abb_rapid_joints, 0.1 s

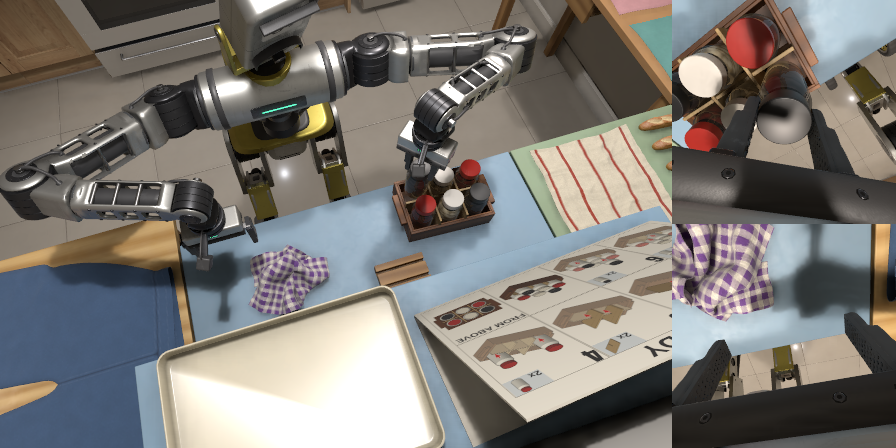R joints 118 55 -102 128 -70 89 -109, 327 -187 981, 0 0 -100, 0 -100 0, 110. L joints 101 76 -78 137 108 -103 16, 282 266 987, 0 1 -100, -74 -67 -1, 46. Torso joints 349. Base. Camera 713 -22 1849, -38 7 -92, 28 96 -4
T_ROB_R: MoveAbsJ [118.0,55.0,-101.7,128.1,-70.5,89.3,-108.6], vmax, fine, tool0;
T_ROB_R: g_MoveTo 110.0;
T_ROB_L: MoveAbsJ [100.8,75.7,-77.9,136.8,108.3,-103.4,15.5], vmax, fine, tool0;
T_ROB_L: g_MoveTo 46.1;
Set_torso [348.7];
Set_base [0.0,0.0,0.0];

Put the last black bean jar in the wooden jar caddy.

T_ROB_L: MoveAbsJ [100.2,75.9,-78.2,137.1,107.5,-102.9,15.4], vmax, fine, tool0;
T_ROB_L: g_MoveTo 36.1;
